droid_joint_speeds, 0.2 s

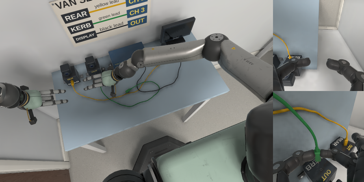R joints 73 2 -98 74 -31 -13 66, 573 252 43, 27 65 -71, -1 74 67, 6, tips 0 -15 128, 23 75 146, 0 9 130, -23 75 146. L joints 122 77 -126 100 -70 1 19, 520 502 143, 25 -1 -97, 5 100 0, 29, tips 0 24 129, 23 -102 130, 0 -23 131, -23 -102 129. Torso joints 720. Base. Camera 138 181 824, 39 -12 -91, -35 -94 -3

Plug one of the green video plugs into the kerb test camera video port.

[0.00, -0.01, 0.00, -0.01, 0.00, 0.00, 0.00, 1.00, 0.000, 0.000, 0.000, 0.000, 0.000, 0.000, 0.000, 0.000, 0.000, 0.000, 0.000, 0.000, 0.00, 0.00, 0.00, 0.00, 0.00, 0.00, 0.00, 0.77, 0.000, 0.000, 0.000, 0.000, 0.000, 0.000, 0.000, 0.000, 0.000, 0.000, 0.000, 0.000, 0.000, 0.000, 0.000, 0.00]
